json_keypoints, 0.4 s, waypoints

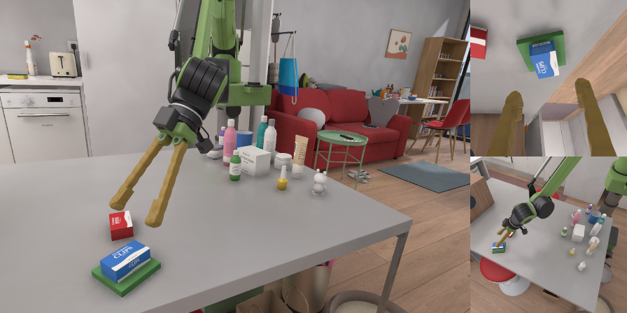R 609 913 105, 55 34 -76, -53 85 0, 70. Camera 646 1315 328, -44 -84 -32, -89 45 5
{"arm": {"points": [542.7, 872.2, 196.4, 632.9, 874.6, 105.3, 585.6, 951.1, 105.0]}}

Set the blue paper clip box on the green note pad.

{"arm": {"points": [529.5, 864.3, 248.8, 619.8, 866.4, 157.9, 572.6, 943.0, 157.4]}}
